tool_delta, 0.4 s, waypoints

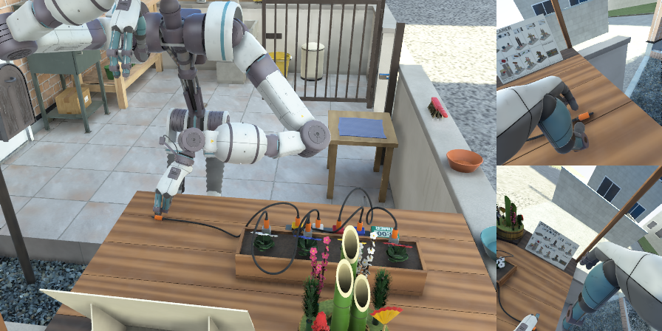R -310 361 1191, 0 100 -1, -19 -1 -98, 119, tips 21 -14 152, 30 130 154, 6 130 155. L -300 889 1270, -25 97 7, 21 -1 98, 18, tips 24 -32 133, 25 -85 135, 9 -54 93. Camera 926, -1 50 87, 100 2 0

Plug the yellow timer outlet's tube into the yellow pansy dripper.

R500500500 L508500510502506497499t500501500i499499500m500500500
